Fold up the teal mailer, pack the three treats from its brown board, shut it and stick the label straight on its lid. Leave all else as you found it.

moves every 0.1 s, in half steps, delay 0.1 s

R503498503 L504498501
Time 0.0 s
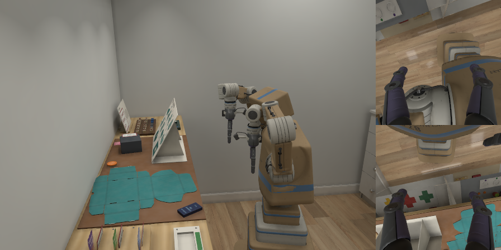C517 R551631615500600500483500401126t500426646i500574647e583589664 L570646564501600500517500599126t500575646i500426647e582587507

R504494501 L504494501
R504486501e490498497 L503486503e525484500
R504474501e489486496 L503476503e539468498
R504464501499500502500e495472496 L504464501e538458500
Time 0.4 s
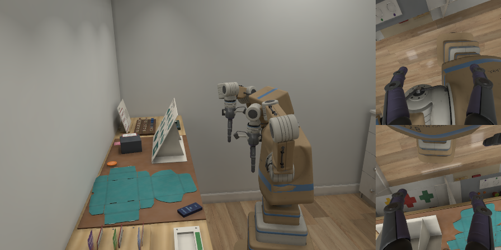C517 R551629615500600500483500401126t500426646i500574647e582589664 L570644564501600500517500599126t500575646i500426647e585586507

R503456503e499466497 L504454501e539452502
R503448503e499464497 L502446501e542448507
R504446501e499464497 L502446501499500502500e537450510
R502452501e501464496 L503452503e527452507
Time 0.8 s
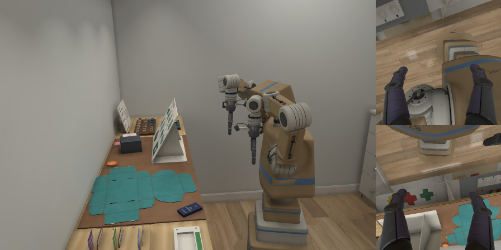C517 R552619615500600500483500401126t500426646i500574647e582582664 L570634564501600500517499599126t500575646i500426647e594576508

R502456501e501462496 L503456503e520454504
R501458503e501462498 L502456501e516454503
R503460503e501462498 L502460501e512456502
R503458503e501462498 L501458503e514456502
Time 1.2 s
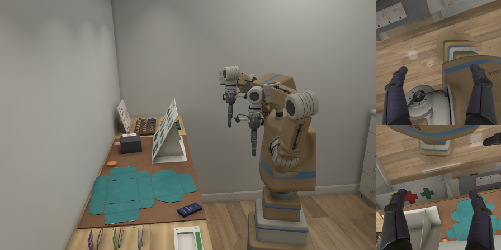C517 R551608615500600500483500401126t500426646i500574647e583571663 L570624564500600500517500599126t500575646i500426647e600563509

R503456503e499462497 L502456501e515456505
R501456503e499464497 L504456501e511456504
R502460501e499462496 L503460503e502458501
R504458501e501462496 L501456503e499456502
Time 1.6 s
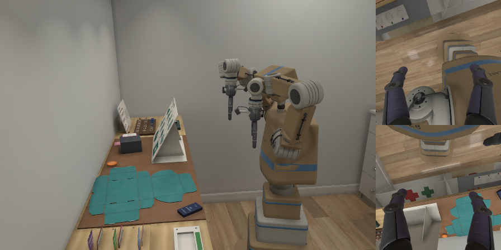C517 R551600615500600500483500401126t500426646i500574647e583564663 L571616564500600500517500599126t500575646i500426647e603556510

R503456503e501462498 L501456503e497458501
R501456503e499462497 L503456503e497458501
R501458503e501462498 L503458503e496458501
R503460503e503460499 L502458501e496458501
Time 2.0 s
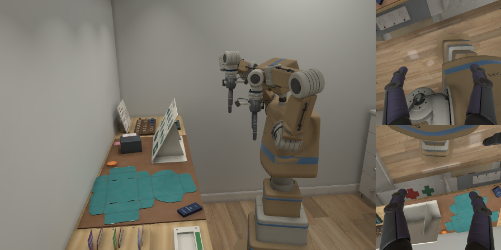C517 R551591615500600500483500401126t500426646i500574647e584555662 L570607564500600500517500599126t500575646i500426647e602546510

R503458503e503460499 L502458501e496458501
R504460501e503458499 L501460503500500500500e494458498
R502470501e507456498 L503470503e487460496
R501482503e504470499 L503482503e489474496
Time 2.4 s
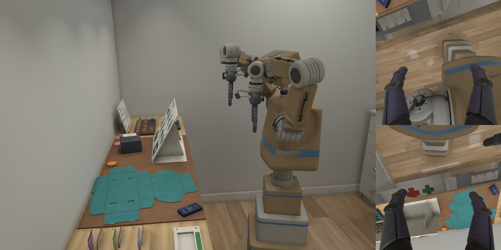C517 R551583615500600500483500401126t500426646i500574647e584546662 L570599564500600500517500599126t500575646i500426647e602537510

Re500490500
hold
hold
hold
hold
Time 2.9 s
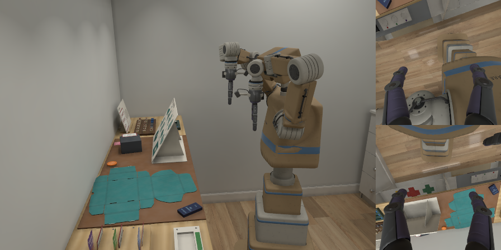C517 R551582615500600500483500401126t500426646i500574647e585542662 L570598564500600500517500599126t500575646i500426647e600534510

E488510
E462532
E431558
E410575
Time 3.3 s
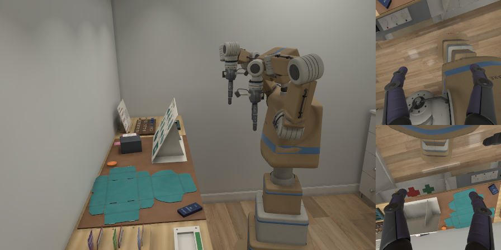C517 R551582615500600500483500401126t500426646i500574647e585542662 L570598564500600500517500599126t500575646i500426647e600534510

E410575
E431558
hold
L502496502
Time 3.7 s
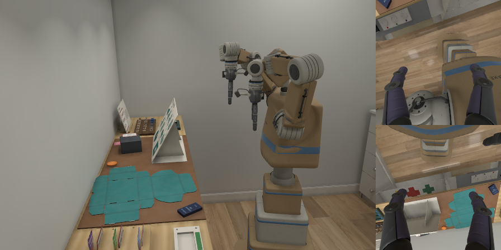C517 R551582615500600500483500401126t500426646i500574647e585542662 L570598564500600500517500599126t500575646i500426647e600534510

hold
hold
hold
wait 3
L500496500502498502500
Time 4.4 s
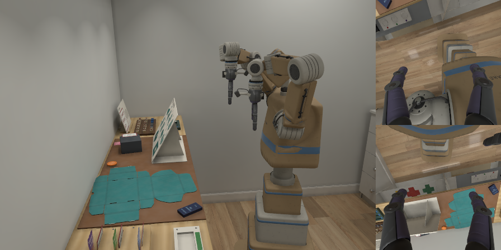C517 R551582615500600500483500401126t500426646i500574647e585542662 L570597564500600500517500599126t500575646i500426647e600534510

L493492497507496503500
L487486494513492504500e513512480
L482482491517488507500e520518472
L477478486520486511500e523522466
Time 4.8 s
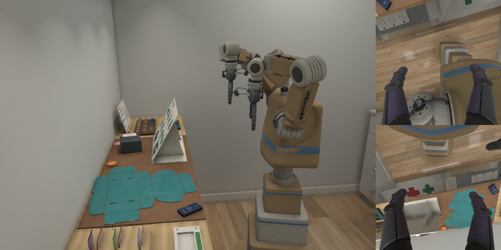C517 R551582615500600500483500401126t500426646i500574647e585542662 L567596563498600507513493599126t500575646i500426647e602536507

L470472481525484514500e525530457
L465470475531482513500e527538453
L462470468535482514500e526546447
L459472462537482514500e525556443
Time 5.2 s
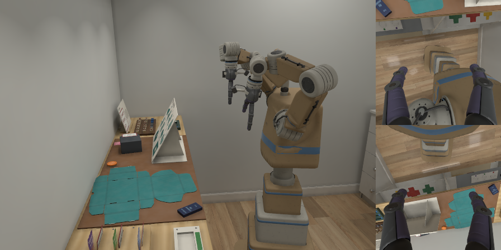C517 R551582615500600500483500401126t500426646i500574647e585542662 L560590558487595527502473596126t500575646i500426647e607542498

L457474459539482516500e521564442
L454478455541482515500e513574443
L454484455543482513500e503582445
L450494458542486509500e491588449
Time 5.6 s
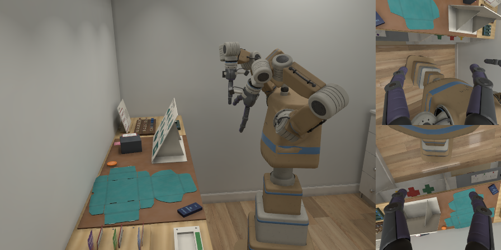C517 R551582615500600500483500401126t500426646i500574647e585542662 L548585548471578555493441580126t500575646i500426647e611561482

L447504462542490507500e478590455
L445512475537494506500e465590461
L441522489535496504500e450590470
L439530508531500503500e440584480
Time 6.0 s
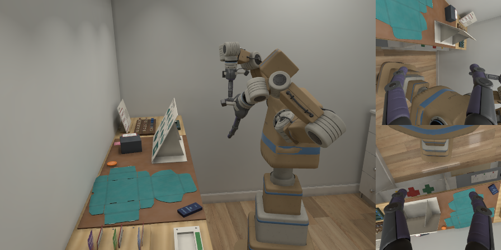C517 R551582615500600500483500401126t500426646i500574647e585542663 L535588542466557575492419558126t500575646i500426647e603581473

L439534526522506500500e424568492
L441538546514510500500e413552502
L444540564508514499500e407544513
L450538575500516500500e405526524
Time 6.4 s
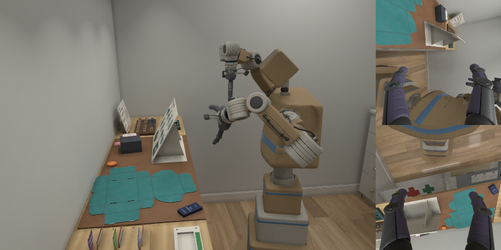C517 R551582615500600500483500401126t500426646i500574647e585542663 L523595549471547583495412548126t500575646i500426647e590592473

L457540584492516501500e406508532
L465540585484516503500e414488541
L471542584477516506500e418472546
L476540577471514509500e429458548
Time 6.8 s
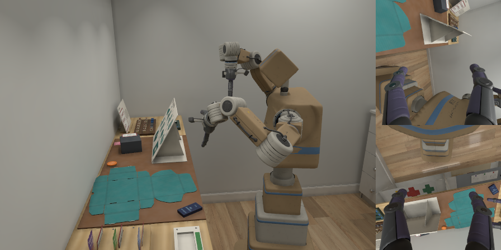C517 R551582615500600500483500401126t500426646i500574647e586542663 L514605567482553583502416554126t500575646i500426647e569594480

L478540564467512511500e438452553
L478536548464510514500e450446551
L477532532462506516500e462438553
L477528518461504519500e472438551
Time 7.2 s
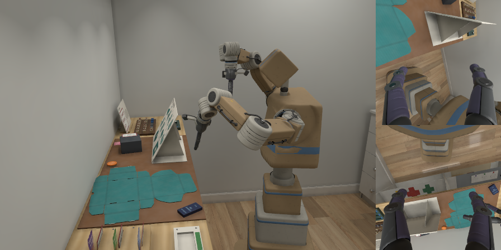C517 R551582615500600500483500401126t500426646i500574647e586542662 L508614579484571569515433573126t500575646i500426647e556584491

L476522504461502519500e481442546
L475514494463500518500e487444545
L473508486466498518500e495446541
L475502482470498515500e500452536
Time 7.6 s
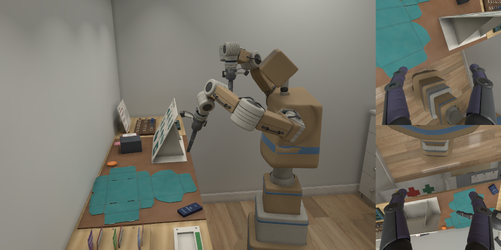C517 R551582615500600500483500401126t500426646i500574647e586542662 L502620579474585547524459588126t500575646i500426647e551571502

L479496481474498514500e503460530
L483494483478498514500e502470526
L488494486484498511500e503478518
L492494491491498506500e502486512
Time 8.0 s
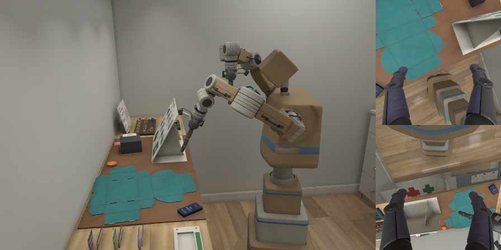C517 R551582615500600500483500401126t500426646i500574647e586542662 L496620574465588531526477594126t500575646i500426647e552562508

L497494496494498503500
hold
hold
hold
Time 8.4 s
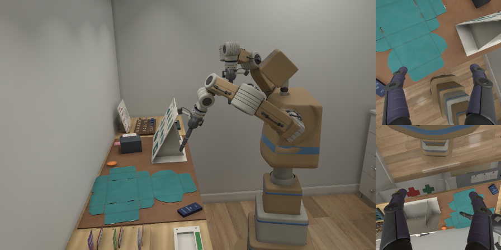C517 R551582615500600500483500401126t500426646i500574647e586542662 L495619573463589527525481595126t500575646i500426647e552559510

hold
L505496503
L507494503
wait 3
B502503503
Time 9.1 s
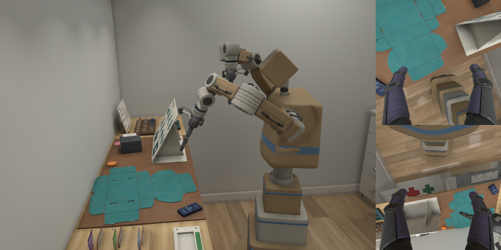C517 R551582615500600500483500401126t500426646i500574647e586542662 L496619573463589527525481595126t500575646i500426647e553559510

B506513509
B512525517
B517536526
R499500490502500498500 B521545533
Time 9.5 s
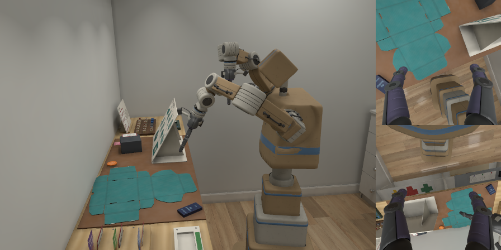C517 R548582609499600499486499401126t500426646i500574647e580542656 L494618566462589526522482596126t500575646i500426647e552559503

B525552537
B526555539
B526556540
B524551537
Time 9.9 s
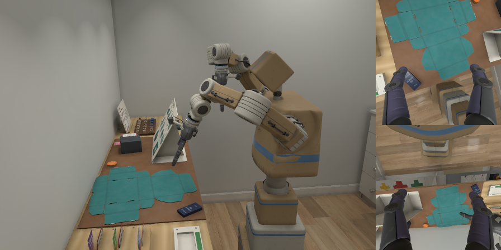C517 R535582580501600500496500400126t500426646i500574647e562543631 L486619531460589522512481597126t500575646i500426647e551559476

B521545533
B517537527
B512525518
B507513510
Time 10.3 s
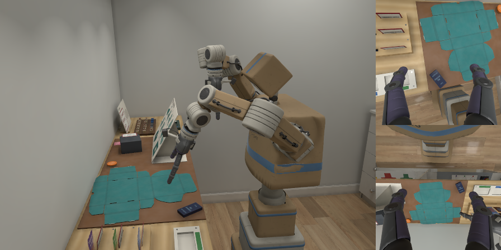C517 R526582551501600501507500400126t500426646i500574647e547542605 L482619497457589518502481598126t500575646i500426647e553559449

hold
hold
L502498502
hold
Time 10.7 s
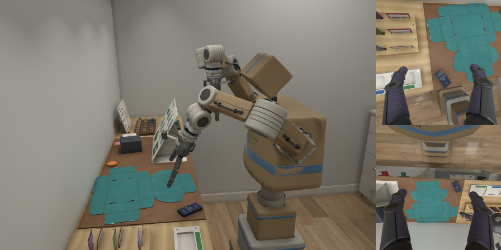C517 R526582550500600500508500400126t500426646i500574647e547542604 L483619496457589517501482598126t500575646i500426647e553559448

hold
hold
hold
hold
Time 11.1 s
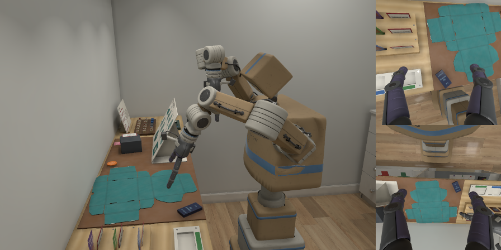C517 R525582548501600500508500400126t500426646i500574647e546543603 L482619494457589517500481598126t500575646i500426647e553559448

hold
hold
hold
hold
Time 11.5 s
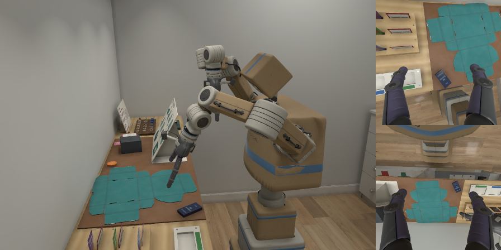C517 R525582549501600500508500400126t500426646i500574647e547542603 L482619495457589517501481598126t500575646i500426647e553559448

hold
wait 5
R502500504500506498500t500501500i500499500 L502498504t500499500i500501500
R493508511499532486500t500512500i500488500 L499504510502500500500t500488500i500512500
R482516519498562474500 L498510518504500500500i500512500
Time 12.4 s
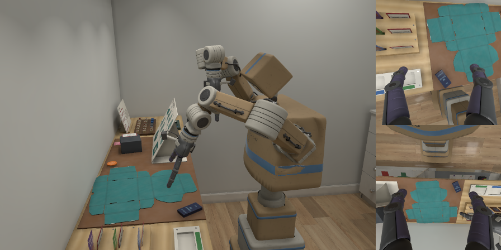C517 R525582549502600500503500400126t500427646i500572647e545543604 L482619495457589517501481598126t500573646i500427647e553560448

R476520520499576468500t500510499i500490499 L496512522504502500500t500490500i500511500
R474520518501580468500t500507499i500490499 L496510522504502500500t500493500i500511500
R477520514503580470500t500506500i500489500 L496512520504500500500t500494500i500511500
R477520512505578470500t500505500i500488500 L498512520506500503500t500495500i500511500
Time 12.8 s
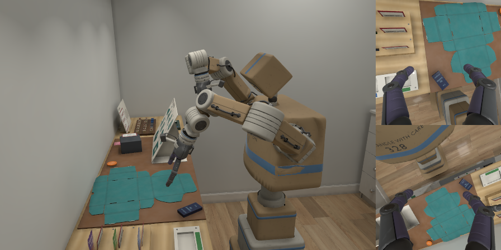C517 R521586552522597494456504410102t500440646i500558647e539545610 L481622499458588520501478598102t500560647i500441647e551561448

R475522512506578472500t500506500i500488498e479506532 L498512522t500494500i500511500
R473524510508580473500t500507500i500488494 L496514522502502502500t500493500i500511500
R471524511510580473500t500508500i500487487 L494514524502502502500t500492500i500511500
R471524509510578475500t500508499i500488486 L494514524t500492500i500511500
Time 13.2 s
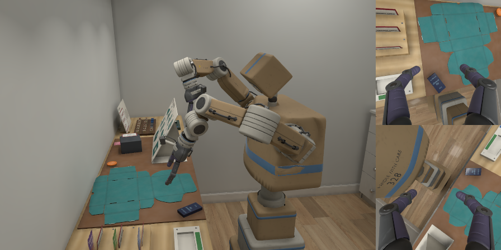C517 R515592553536591481416523451078t500448646i500543644e534546617 L480626503456587523502476597080t500552647i500455647e549563449

R471526509512580475500t500508495i500496493 L494516524502500502500t500492500i500511500
R473526510514578475500t500508492i500497496 L496514524t500492500i500505500
R473528510516578473500t500509489 L496514524502502502500t500493500i500504500
R473530510516578475500t500510491i500500499 L496514524t500489500
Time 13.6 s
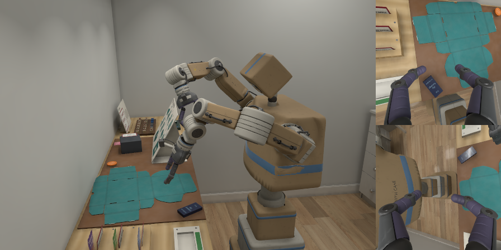C517 R508598555538586466412545516055t500461639i500532632e531547626 L478630508456586524503475597057t500541647i500467647e545565451

R473530512516578475500t500509499i500493497 L496516524500502502500t500494499i500513497
R473530512518578476500t500497503i500499500 L496514524500502502500t500496499i500501499
R475530512518576476500t500499497 L494514524500502504500t500498500i500498500
R477530510516576475500t500502495i500501501 L494514524500502504500i500495501
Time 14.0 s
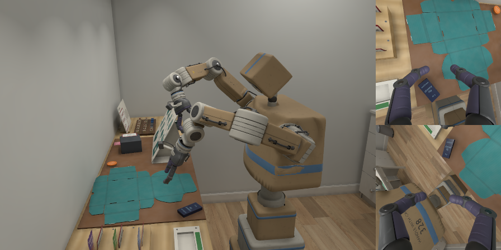C517 R502605556533584457442554561043t500468636i500528630e530548630 L476633512455586525504474597042t500533646i500474646e542566453

R477532510516578475500t500508496i500490496 L496514524
R477532512516578475500t500500499i500501500 L496514524498502502500
R479532514516578477500t500499499 L496516524498504504500
R479532514516580477500 L496516524498506504500
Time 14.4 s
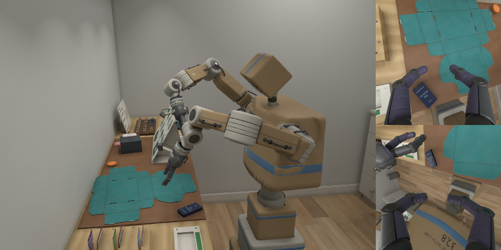C517 R495613558521584450505550587039t500470631i500526629e529549637 L474638518454585525507475597045t500531646i500470646e538568458

R481532512514580477500 L496514524498506504500
R481532512512582479500 L496514524498506504500
R478532516510582481500 L496514524498504504500
R478532516508582481500 L496516524498504504500
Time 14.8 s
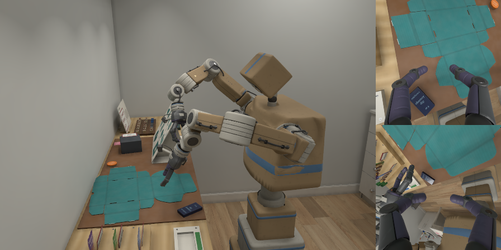C517 R489621561504587451562536569044t500469631i500530631e528550640 L473641523453584525512477597045t500531646i500470646e535570461

R478532516506582482500 L494514522498506504500
R478532518503584484500 L496514522498508502500
R478532520499584488500 L496514522496510502500
R478532522497584490500e492510497 L496514522496510504500
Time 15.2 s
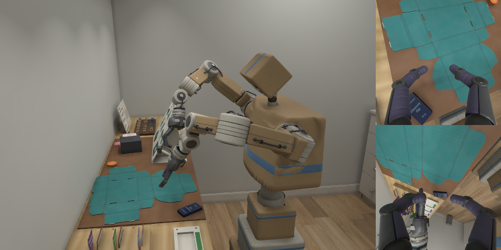C517 R484628565489589455593525527044t500469631i500530631e526552642 L472645527452584526516479597045t500531646i500470646e533572464

R478532526495582492500e493508493 L496512522498508504500
R476534526493584493500e489512491 L496514522498508504500
R475534530488586497500e487516489 L496514518498508502500
R475532530486584501500e487516487 L497514514498506502500
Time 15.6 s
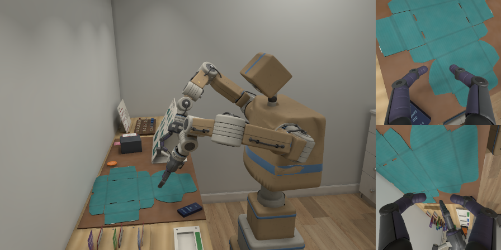C517 R477637571467588466589517458044t500469631i500530631e524555641 L470649532452584527523482596045t500531646i500470646e530574468

R477534534482584504500e483520484 L497514510498504502500
R477534536479582508500e482522480 L497514506500504502500
R478538540475580512500e482526476 L497514506
R478540540470576517500e480532472 L498514504500502500500
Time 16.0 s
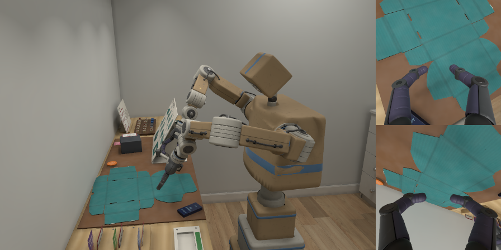C517 R471643578450584479553511416044t500469631i500530631e521558639 L469652534453583528527484595045t500531646i500470646e528576470

R476544542466574521500 L498514504500502500500
R475546536468566523500 L498514504500502502500
R466544521476546518500 L498514504500502502500
R457538506487526511500 L498514500
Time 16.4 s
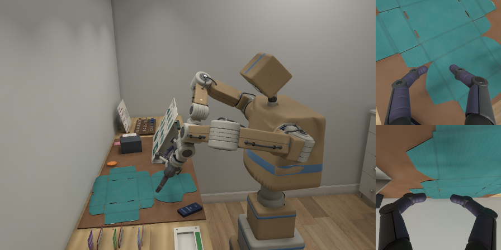C517 R465653587431572493503493400044t500469631i500530631e517567632 L468656535453583529528484595045t500531646i500470646e527578470

R454530498496510504500 L498512500
R455526492498502502500e484546503 L500512500
R455524492e486544503 L500512500
R457524492e490536495 L498510500
